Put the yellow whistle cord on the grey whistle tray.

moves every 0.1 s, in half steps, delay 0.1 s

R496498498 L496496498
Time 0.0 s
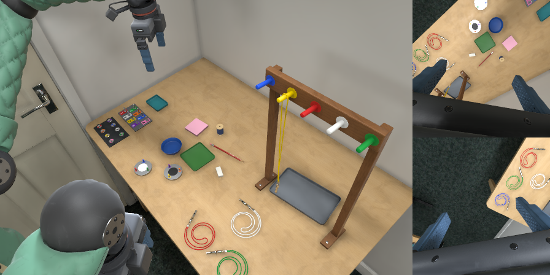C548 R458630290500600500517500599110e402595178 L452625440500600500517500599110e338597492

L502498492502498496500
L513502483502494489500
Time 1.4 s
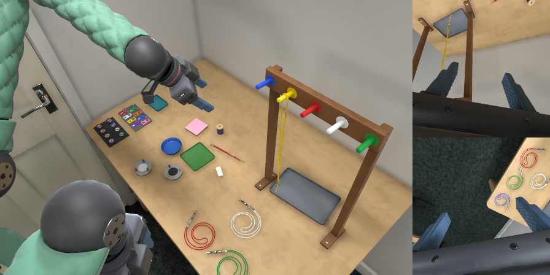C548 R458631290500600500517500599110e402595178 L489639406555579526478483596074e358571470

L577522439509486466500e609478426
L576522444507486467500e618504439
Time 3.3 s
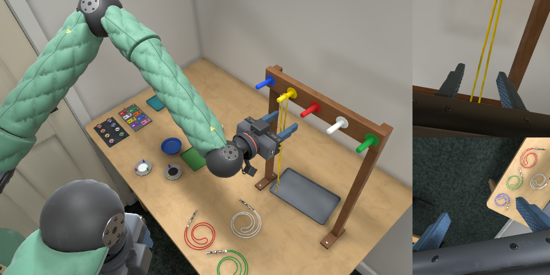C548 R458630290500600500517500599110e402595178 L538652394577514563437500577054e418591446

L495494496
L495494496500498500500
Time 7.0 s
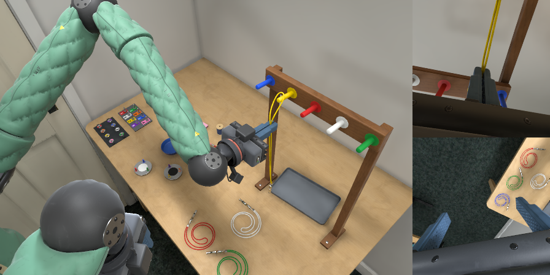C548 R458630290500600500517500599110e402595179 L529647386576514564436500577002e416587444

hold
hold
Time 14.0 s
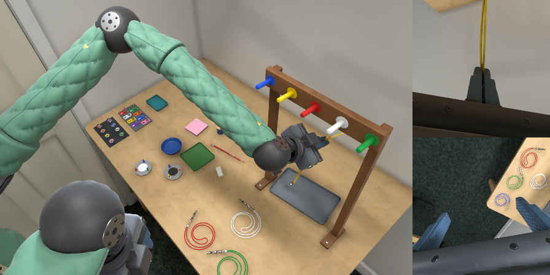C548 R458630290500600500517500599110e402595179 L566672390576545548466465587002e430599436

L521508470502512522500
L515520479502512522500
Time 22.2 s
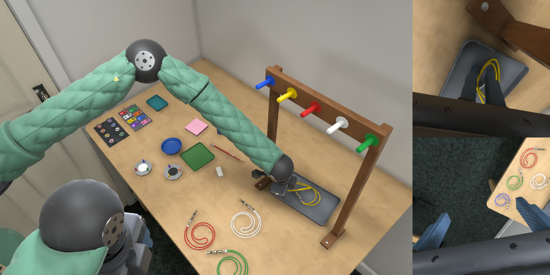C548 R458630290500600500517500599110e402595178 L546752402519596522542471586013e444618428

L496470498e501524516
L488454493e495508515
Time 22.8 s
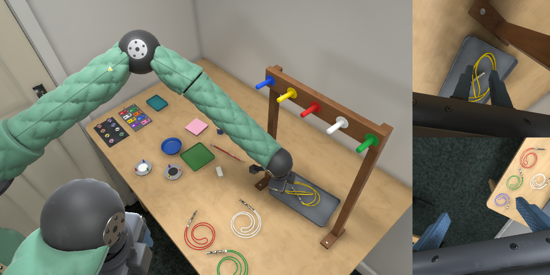C548 R458630290500600500517500599110e402595178 L543740400520595523542471586027e438612433

L472420478e483494525
L475428483e488492515
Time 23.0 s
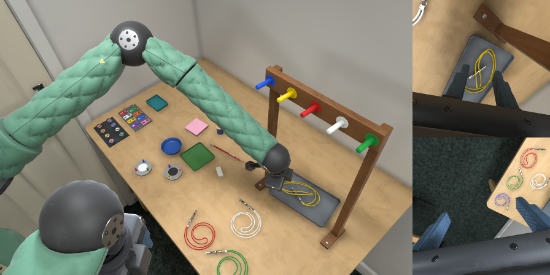C548 R458630290500600500517500599110e402595178 L540730396520595523542471586039e435607436

L478442483e494490502
L487466487
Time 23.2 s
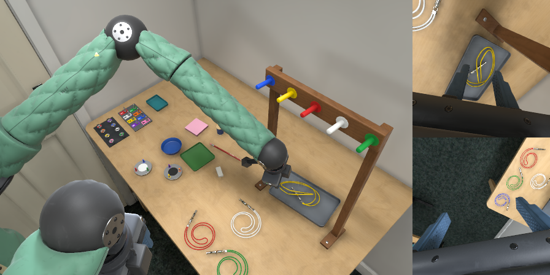C548 R458630290500600500517500599110e402595178 L537723395520595522542471586039e432605439

hold
L499494498
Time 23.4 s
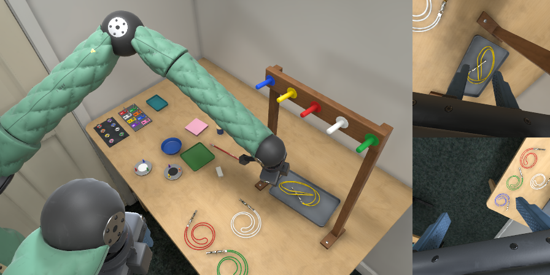C548 R458630290500600500517500599110e402595178 L536719394520595522542471586039e430603440

hold
L496496500
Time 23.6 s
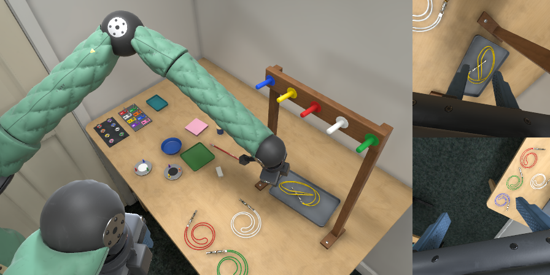C548 R458630290500600500517500599110e402595178 L536719393520595522542471586039e430603440

hold
hold
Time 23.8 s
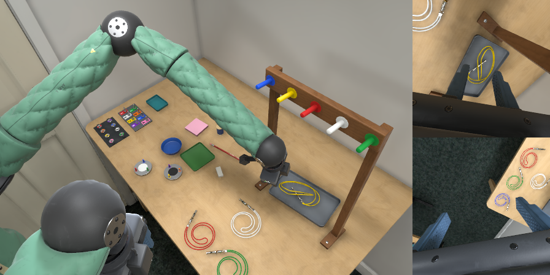C548 R458630290500600500517500599110e402595178 L536719393519595522542471586039e430603440

hold
hold
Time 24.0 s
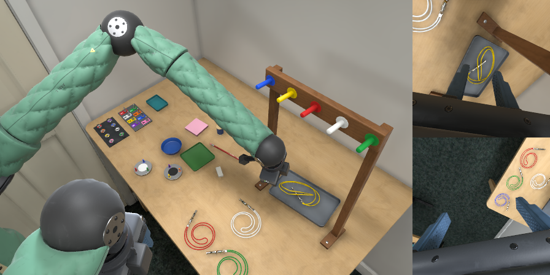C548 R458630290500600500517500599110e402595178 L536719394519595522542471586039e430603440

hold
hold
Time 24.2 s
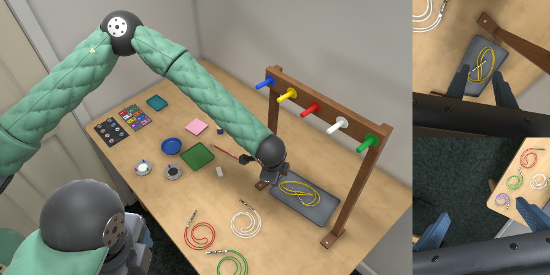C548 R458630290500600500517500599110e402595178 L536719394519595522542471586039e430603440

hold
hold
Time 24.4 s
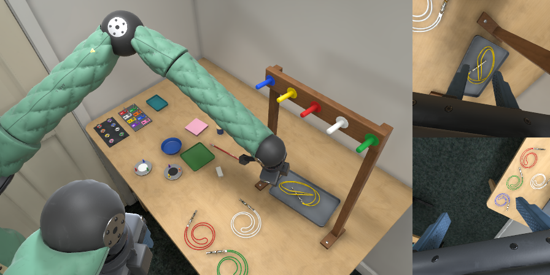C548 R458630290500600500517500599110e402595178 L536719393519595522542471586039e430603440

hold
hold
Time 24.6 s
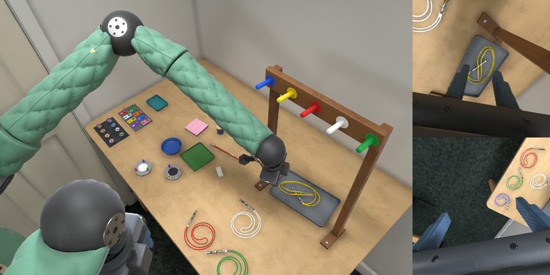C548 R458630290500600500517500599110e402595178 L536719394519595522542471586039e430603440

done
